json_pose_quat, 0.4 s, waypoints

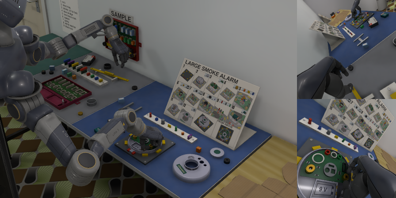R 542 -154 19, 4 0 -100, 97 23 4, 10, tips 16 30 106, 17 65 108, 6 45 64, -10 42 57, -22 42 51. L 527 456 115, 0 0 -100, -49 87 0, 12, tips 15 -28 124, 15 -65 125, 7 -44 74, -10 -40 66, -21 -39 59. Base. Camera 209 -1402 1070, 21 82 -53, 97 -25 -1
{"right": {"position": [0.542, -0.154, 0.019], "rotation": [0.015, 0.622, 0.783, 0.013], "gripper": 0.010, "thumb": [0.016, 0.030, 0.106], "index": [0.017, 0.065, 0.108], "middle": [0.006, 0.045, 0.064], "ring": [-0.010, 0.042, 0.057], "little": [-0.022, 0.042, 0.051]}, "left": {"position": [0.527, 0.456, 0.115], "rotation": [0.002, -0.255, 0.967, 0.001], "gripper": 0.012, "thumb": [0.015, -0.028, 0.124], "index": [0.015, -0.065, 0.125], "middle": [0.007, -0.044, 0.074], "ring": [-0.010, -0.040, 0.066], "little": [-0.021, -0.039, 0.059]}, "base": [0.000, 0.000, 0.000]}

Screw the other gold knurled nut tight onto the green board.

{"right": {"position": [0.542, -0.154, 0.020], "rotation": [0.016, 0.594, 0.804, 0.019], "gripper": 0.006, "thumb": [0.017, 0.033, 0.106], "index": [0.017, 0.061, 0.108], "middle": [0.006, 0.043, 0.075], "ring": [-0.010, 0.040, 0.066], "little": [-0.021, 0.040, 0.060]}, "left": {"rotation": [0.001, -0.255, 0.967, 0.001], "middle": [0.006, -0.044, 0.073], "ring": [-0.010, -0.040, 0.065]}}
